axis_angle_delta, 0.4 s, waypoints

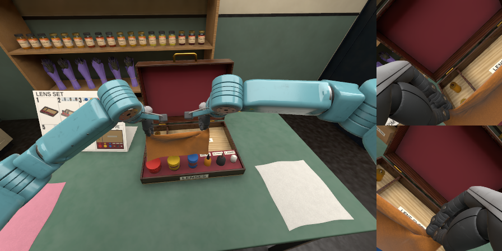R 506 -100 237, 0 1 -100, 100 0 0, 0, tips 15 51 120, 24 50 123, 4 55 125. L 506 98 233, 0 0 -100, -100 0 0, 0, tips 13 -42 123, 22 -48 125, 4 -53 123. Base. Head -5 42. Camera 131 -9 595, 74 -6 -67, -9 -100 0

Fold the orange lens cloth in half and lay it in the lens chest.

right position: 0.0 0.1 0.0; rotation: -0.95 -0.31 0.03 0.1; thumb: 0.4 1.6 -0.8; index: -0.4 -1.3 -0.7; middle: 0.1 -0.9 -0.5
left position: 0.0 0.1 0.0; thumb: 0.5 -2.5 -1.2; index: -0.3 2.0 -1.1; middle: 0.1 0.5 -0.2
base: 4.1 -7.9 0.7
head: 0.1 0.0
